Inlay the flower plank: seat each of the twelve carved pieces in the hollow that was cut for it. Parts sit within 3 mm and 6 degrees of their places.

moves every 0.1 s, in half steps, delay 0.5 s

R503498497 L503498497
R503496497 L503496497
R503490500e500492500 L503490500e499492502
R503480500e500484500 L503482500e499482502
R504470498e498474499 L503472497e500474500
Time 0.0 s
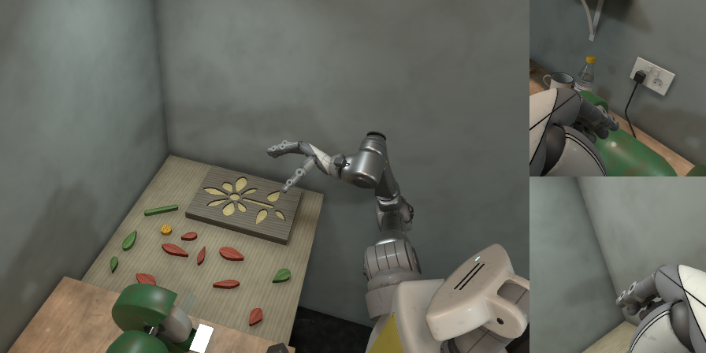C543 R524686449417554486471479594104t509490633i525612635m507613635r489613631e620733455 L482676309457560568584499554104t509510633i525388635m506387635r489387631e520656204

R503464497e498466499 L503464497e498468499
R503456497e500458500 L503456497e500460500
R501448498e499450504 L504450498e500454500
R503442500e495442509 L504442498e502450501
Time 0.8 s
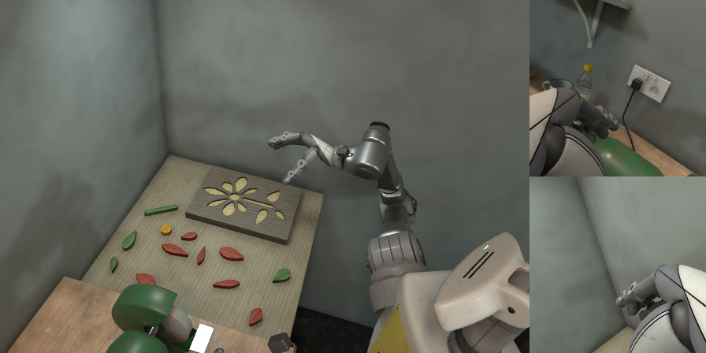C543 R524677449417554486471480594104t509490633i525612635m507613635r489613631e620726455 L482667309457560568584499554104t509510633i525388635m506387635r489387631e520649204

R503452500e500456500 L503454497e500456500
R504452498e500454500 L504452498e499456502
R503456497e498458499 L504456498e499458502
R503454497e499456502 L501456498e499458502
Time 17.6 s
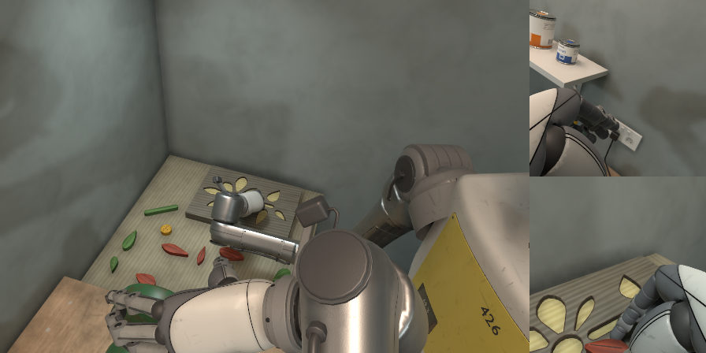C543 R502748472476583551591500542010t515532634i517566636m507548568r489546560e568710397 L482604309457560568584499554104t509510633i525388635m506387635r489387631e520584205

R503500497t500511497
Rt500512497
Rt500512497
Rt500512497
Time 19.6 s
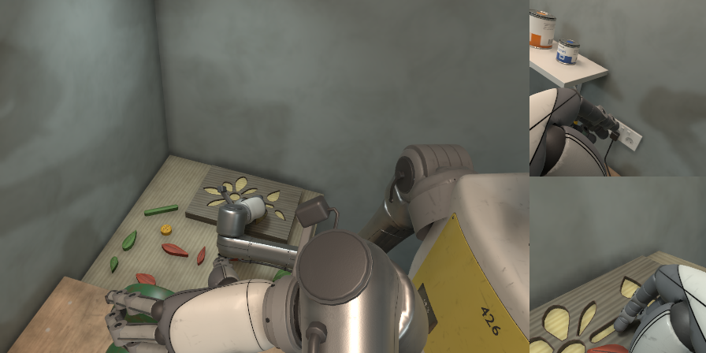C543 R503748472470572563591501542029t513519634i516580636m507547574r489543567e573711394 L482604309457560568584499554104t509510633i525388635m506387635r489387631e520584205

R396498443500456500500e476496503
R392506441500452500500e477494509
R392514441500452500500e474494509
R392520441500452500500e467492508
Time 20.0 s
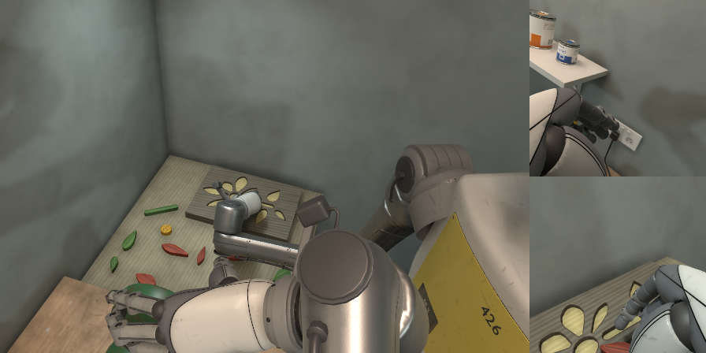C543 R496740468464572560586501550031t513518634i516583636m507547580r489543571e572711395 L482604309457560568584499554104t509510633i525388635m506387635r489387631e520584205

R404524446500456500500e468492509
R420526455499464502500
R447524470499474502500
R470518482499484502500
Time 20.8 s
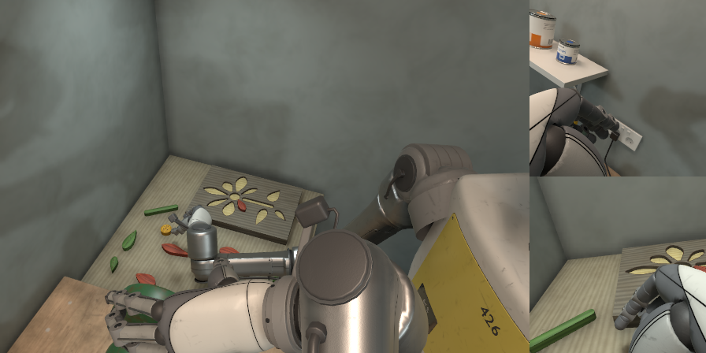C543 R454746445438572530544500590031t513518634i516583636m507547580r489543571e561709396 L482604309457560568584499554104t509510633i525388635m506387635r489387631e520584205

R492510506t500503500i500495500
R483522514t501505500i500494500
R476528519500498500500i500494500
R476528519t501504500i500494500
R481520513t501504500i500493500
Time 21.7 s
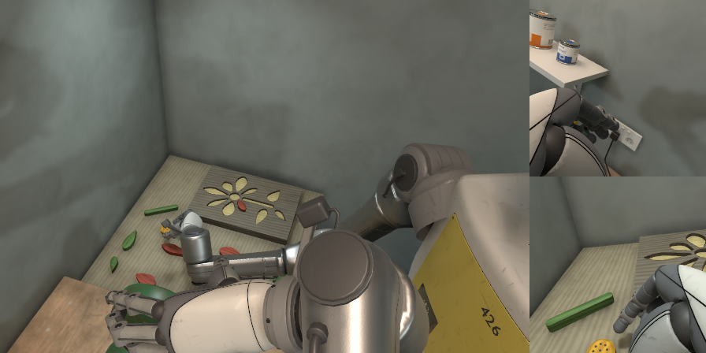C543 R448752446436572527539501592025t514522634i516578636m507547580r489543571e556707397 L482604309457560568584499554104t509510633i525388635m506387635r489387631e520584205

Rt501511497i502490497m500500496r500500497
R501498498t501511497
Rt501512497i501489497m500500497r500500497
Rt501512498m500500497r500500497
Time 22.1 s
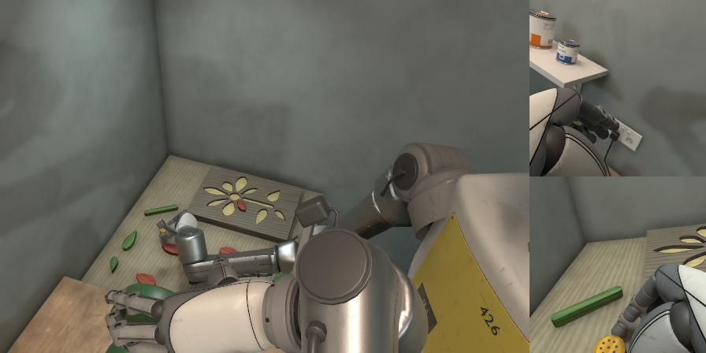C543 R444756448436572526539501592018t514525634i516571636m507547580r489543571e551705398 L482604309457560568584499554104t509510633i525388635m506387635r489387631e520584205

R501496498t501512498m500500497r500500497
R501482498t501512498m500500497r500501497
R503464500t501513497i502488497m500500497r500501497
R504444501t501512497m500500497r500501497
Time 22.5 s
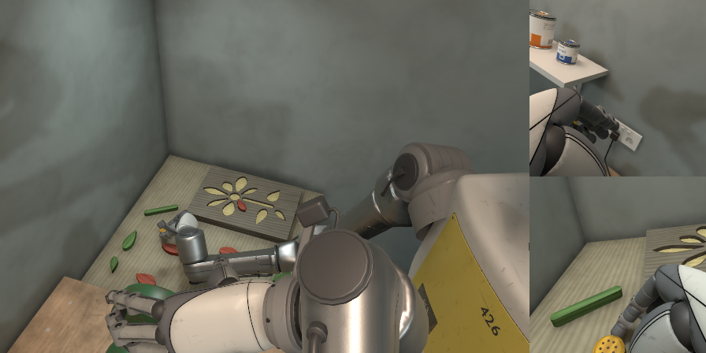C543 R445756448436572526539501592017t515526634i517570635m507548576r489543568e552705398 L482604309457560568584499554104t509510633i525388635m506387635r489387631e520584205

R507430504500502500500t501512497m500500497r500501497e506500508
R521430513500508500500t501512498m500500497e506500511
R537442524500512497500t501512498m500501498r500501499
R560464541498520493500t501512498r500502499
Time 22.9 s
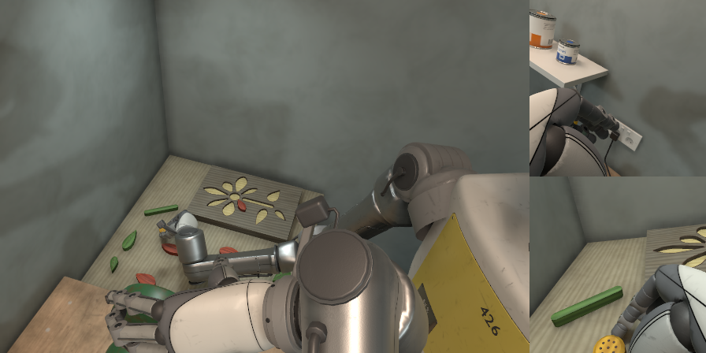C543 R444755448436572526539501592017t515526634i516570635m507548573r489543565e552705398 L482604309457560568584499554104t509510633i525388635m506387635r489387631e520584205

R578484554497526492500t501513497
R591496563495530490500t501513497
R596498567495532490500t501513497e522502514
R597500568495532490500t501512497e518500518
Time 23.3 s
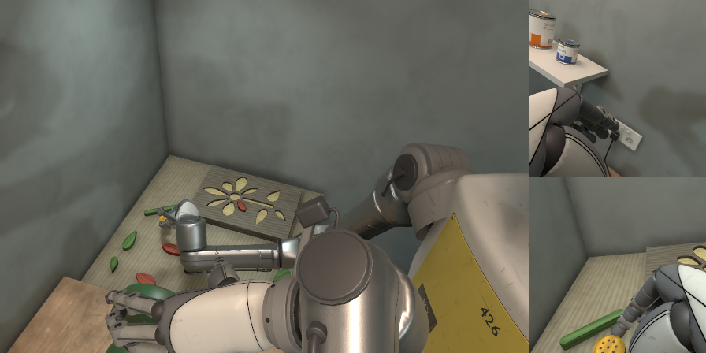C543 R445744449436572527539501592016t515526634i516570635m507548570r489545561e554706400 L482604309457560568584499554104t509510633i525388635m506387635r489387631e520584205

R597506568494532489500t501512497e518498518
R596512567492532491500t501512497e514498517
R591516565492532491500t501512498e511496518
R578518557494526492500t501512498e507496517
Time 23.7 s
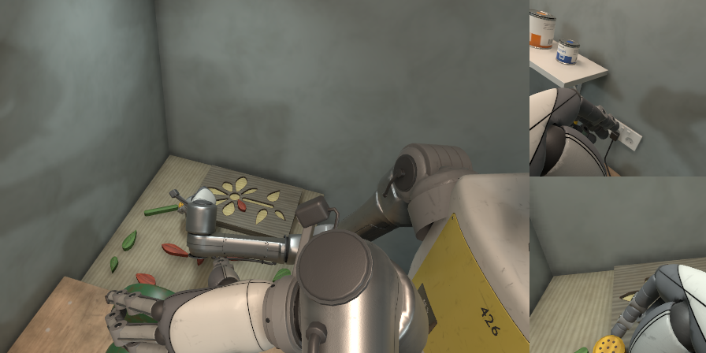C543 R461738460446576535555501584017t515526634i516570635m507549568r489547560e559707401 L482604309457560568584499554104t509510633i525388635m506387635r489387631e520584205

R561516542497520495500t501512498e504496514
R542514525498514496500t501512497
R522510511498508499500t501512497
R507502504t501512497
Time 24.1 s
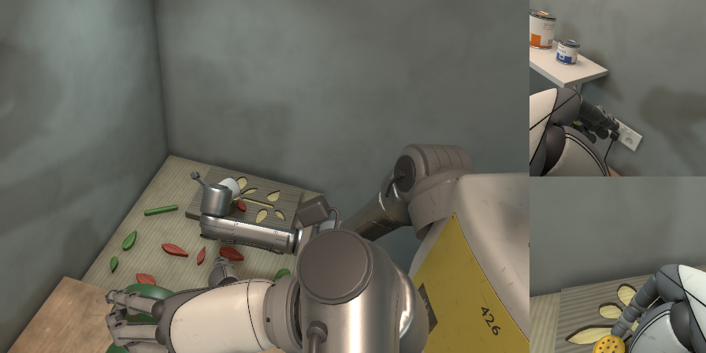C543 R479739473458581541570501571017t515526634i516570635m507549568r489547560e564707405 L482604309457560568584499554104t509510633i525388635m506387635r489387631e520584205

R503498500t501512497
Rt501512497
Rt501512497
Rt501512498
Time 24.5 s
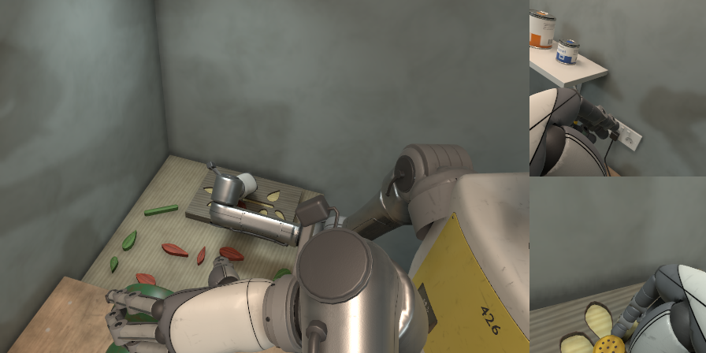C543 R495744484469584544582500558017t515526634i516570635m507549568r489547560e567707407 L482604309457560567584499554104t509510633i525388635m506387635r489387631e520584205

R505498497497498500500t501512498
R508500497496496502500t501512498
R508504497t501513497
R505512497t501513497
R503514497t501513497
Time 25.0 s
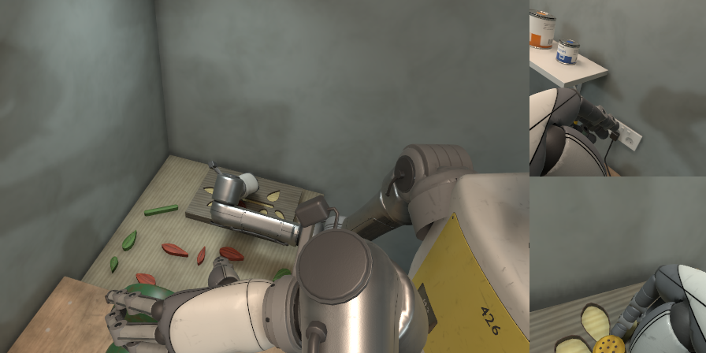C543 R496744485470585544582500557017t515526634i516570635m507549568r489547560e567707407 L482604309457560568584499554104t509510633i525388635m506387635r489387631e520584205

R501512498t501512497
R500510500t501512497
R501508498503500503500t501512497
R503504497508500507500t501512497
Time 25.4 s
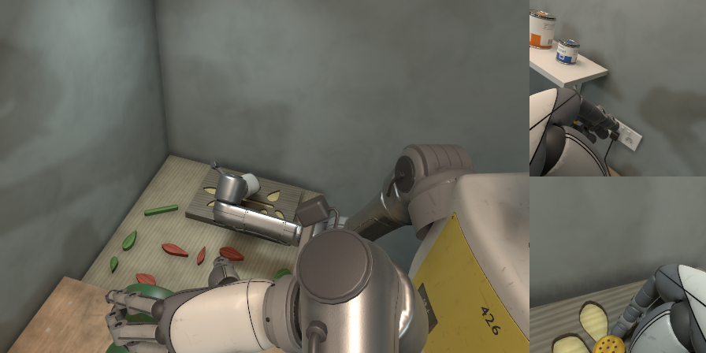C543 R496745484468585542581502558017t515526634i516570635m507549568r489547560e568707407 L482604309457560568584499554104t509510633i525388635m506387635r489387631e520584205

R503504497511500509500t501512497
R503504497514498512500t501512497
R505502497516500512500t501512498
R507502495515500513500t501512498
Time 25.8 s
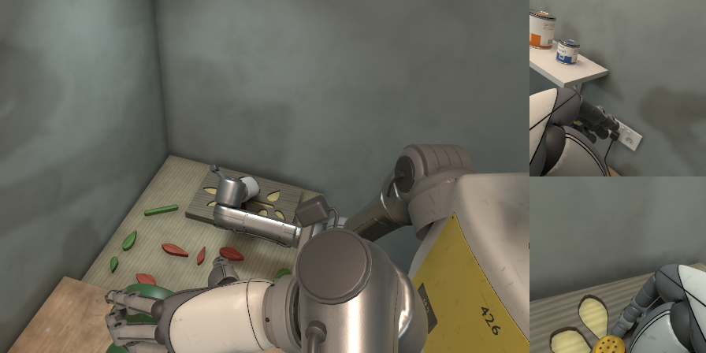C543 R496748485468585542581502558017t515526634i516570635m507549568r489547560e568707407 L481604309457560568584499554104t509510633i525388635m506387635r489387631e520584205

R505502494512500510500t501513498
R504500495508500507500t501513497i502489497
R501498498t501512497
Rt501512497
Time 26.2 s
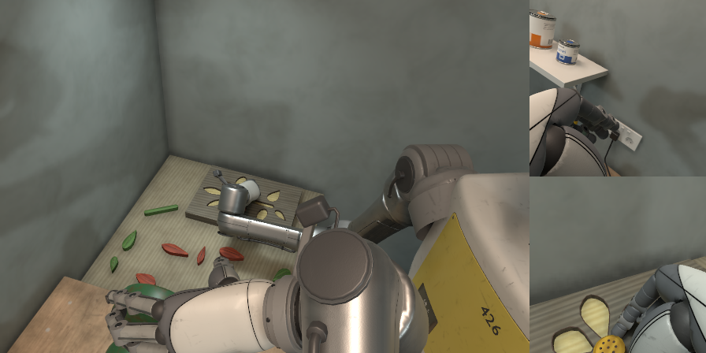C543 R496750484463579548581502559017t515526634i516570635m507549568r489547560e571708405 L482604309457560568584499554104t509510633i525388635m506387635r489387631e520584205

Rt501512497
Rt501509498i501491498
R503498500502500501500t500503499i500497499
Rt500499500i500501500
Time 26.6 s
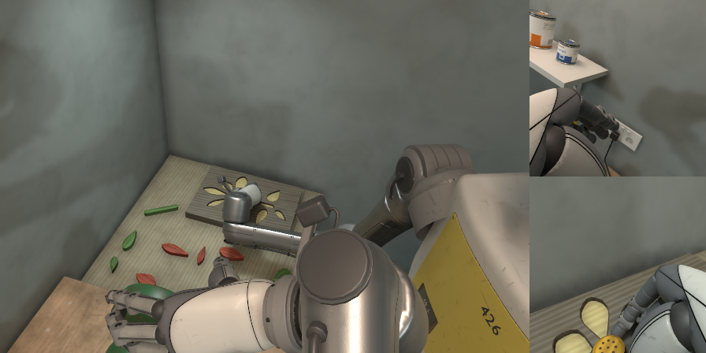C543 R497750484458573554581503558017t515526634i517570635m507549568r489547560e574709403 L482604309457560568584499554104t509510633i525388635m506387635r489387631e520584205

hold
R501498498i500501500
Rt500499500i500501500
Rt499497500i500503500
